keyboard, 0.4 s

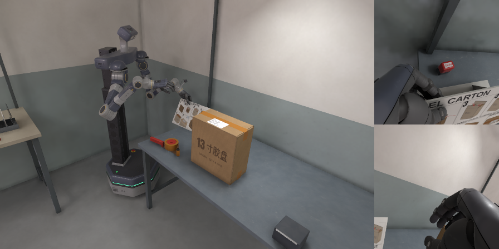R -101 545 1550, 61 74 28, 76 -65 3, 21, tips 15 28 124, 21 65 126, 4 64 125, -12 65 121, -28 67 109. L 45 803 1933, 32 63 -71, -61 -44 -67, 5, tips 15 -36 124, 21 -54 126, 4 -59 125, -13 -56 121, -28 -54 109. Base. Camera 996, 1 46 89, 100 -2 0

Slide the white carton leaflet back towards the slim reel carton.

L> x5 thumb 0 2 0 index 0 2 -1 middle 0 6 0 ring 0 4 0
